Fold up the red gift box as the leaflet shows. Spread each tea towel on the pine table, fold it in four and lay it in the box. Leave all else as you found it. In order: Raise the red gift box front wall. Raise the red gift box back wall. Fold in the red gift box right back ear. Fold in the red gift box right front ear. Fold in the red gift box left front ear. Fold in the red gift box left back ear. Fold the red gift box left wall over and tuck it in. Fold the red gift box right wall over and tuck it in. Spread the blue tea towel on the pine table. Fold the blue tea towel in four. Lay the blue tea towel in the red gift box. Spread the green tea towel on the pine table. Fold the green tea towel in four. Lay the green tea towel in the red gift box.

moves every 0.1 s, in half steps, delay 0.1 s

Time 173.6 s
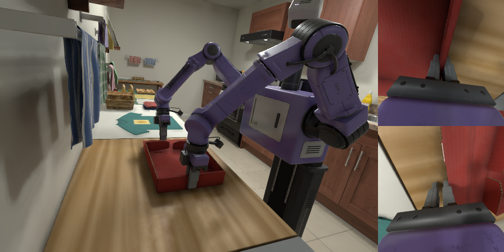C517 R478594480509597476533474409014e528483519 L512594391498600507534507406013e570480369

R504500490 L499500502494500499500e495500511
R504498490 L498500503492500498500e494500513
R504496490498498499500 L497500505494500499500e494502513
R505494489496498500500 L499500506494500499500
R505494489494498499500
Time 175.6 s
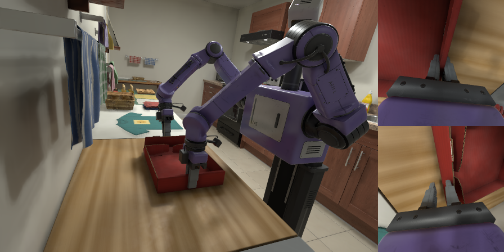C517 R484584466514592463531460414025e531481522 L512594391500600499534499406013e568480374

R510490469
R510492469498498499503
R511494471
R511494471498500499503
R510496473
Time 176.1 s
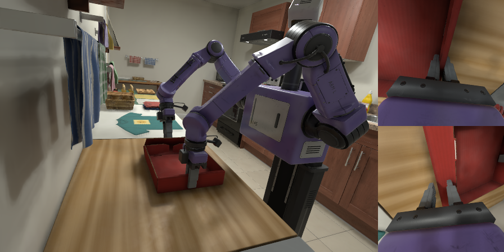C517 R486583460514592462532460414033e531480520 L511594391500600499534499406013e568480374

R510496476
R506498483
hold
hold
hold
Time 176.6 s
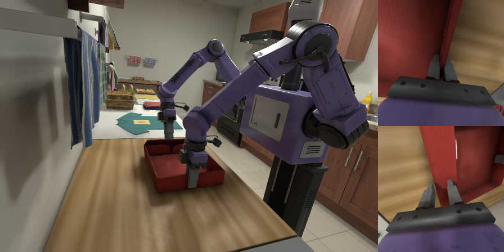C517 R487582457514591462531459414033e531479518 L511594391500600499534499406013e568480374

hold
R504502490502498501503
R505502484502498501506
R508502479
R509502477502500501503
R508502479503500502500
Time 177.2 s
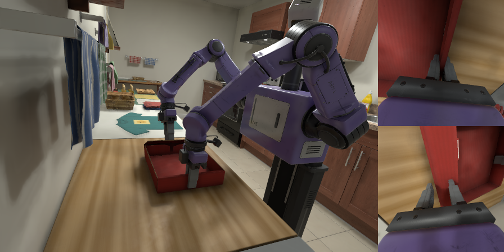C517 R488582455514592463532460414041e531479516 L511594391500600499534499406013e568480374

R508502479505500503503
R507502481506500501500
R507502481506500501500
R506504483506500501500
R505506484508500502500
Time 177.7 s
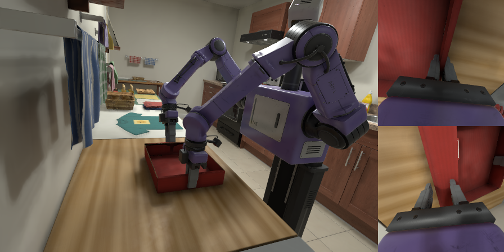C517 R489582451513593466532464413044e532478511 L511594392500600499534499406013e568480374

R505508484508500502500
R505508484510498504500
R506510487510500504500
R505510489511500505500
R504512490511500505500
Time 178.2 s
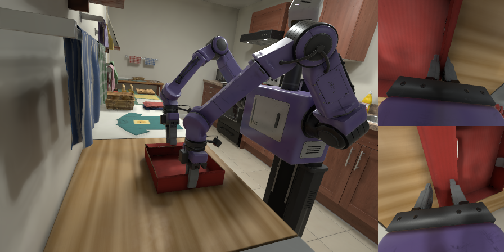C517 R490584448511595472533470411044e533476504 L511594392500600499534499406013e568480374

R502512492511500505497
R500514496512500503500
R501514498512500503500
R499514502514498504500
R499514502513498506500
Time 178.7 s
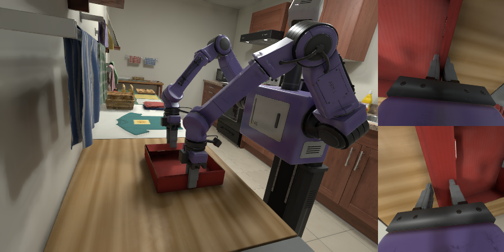C517 R491586447508597479533478408041e534476497 L511594392500600499535499406013e568480374

R499516502513498506500
R499516502511500505496
R498516503512500503500
R498516503512500503500
hold
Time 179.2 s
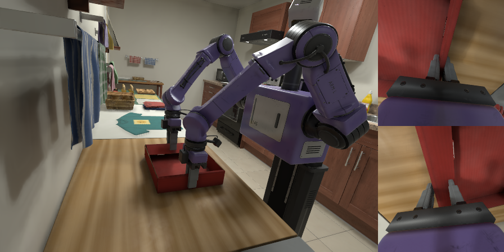C517 R491588447505599487534486407037e536476491 L511594392500600499535499406013e568480374

hold
hold
hold
R498510503505500503500
R498514503510500504497
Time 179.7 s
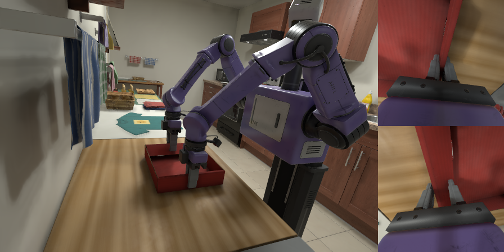C517 R491589447504599490535489407037e536476489 L511594392500600499535499406013e568480374

R498516503511500505497
R498516503512500503500
R500518504512500503500
R499518506514500504500
R499518506513500506500
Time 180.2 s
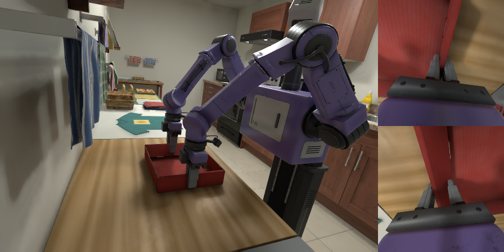C517 R491590447501600497535497406035e538476483 L512594392500600499535499406013e568480374

R499520506513500506500
R499518506512500503500
R499516506512500503500
R498514508512500503500
R496514507513500506497e503510476
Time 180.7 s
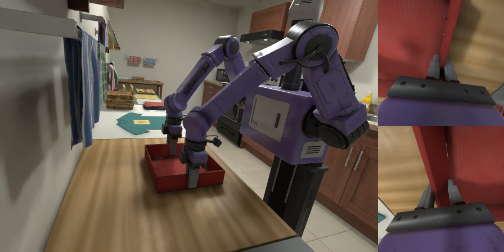C517 R490593448498600505534505406035e540478477 L512594392500600499535499406013e568480374

R496510507511498505500
R496508507511500505497
R496508507511500502500e499506490
R496508507511500502491e496508491
R495508511511500502490e494506494
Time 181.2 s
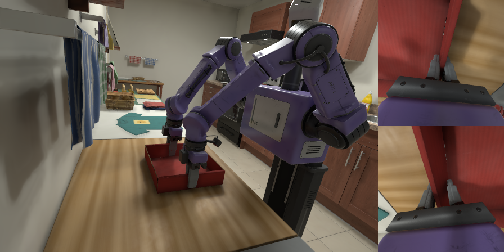C517 R490593449496599511534512407032e540479476 L512594392500600499535499406013e568480374

R494510513512500503490e498506492
R493510515512500503490e500508488
R493510515512500503490e502508485
R493510515
R493512515512500503490
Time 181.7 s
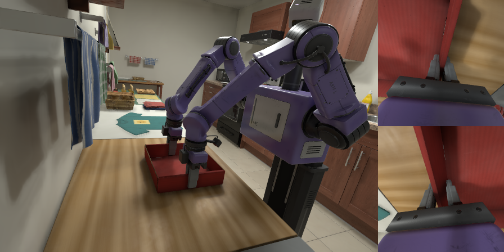C517 R490593449496599511534512407027e539478478 L512594392500600499535499406013e568480374

R495512516511500505490
R494512513511500505490
R495512511511500505490
R496514510512500503490
R496514510512500503490
